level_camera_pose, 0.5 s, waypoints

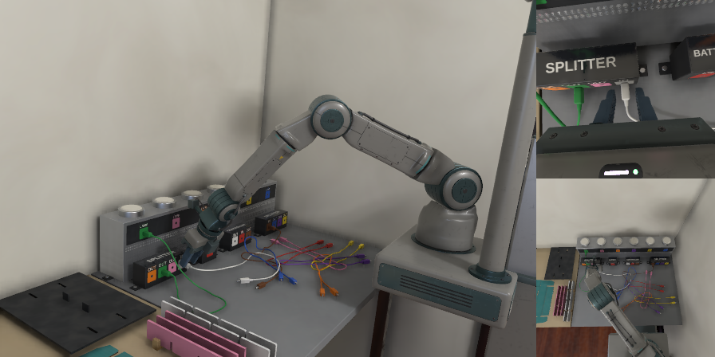R -186 524 1189, -43 86 28, 56 1 83, 30. Camera 573, 2 22 98, 100 -8 0
R454631547457586528556501583030

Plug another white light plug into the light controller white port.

R473616545450586512524501597030
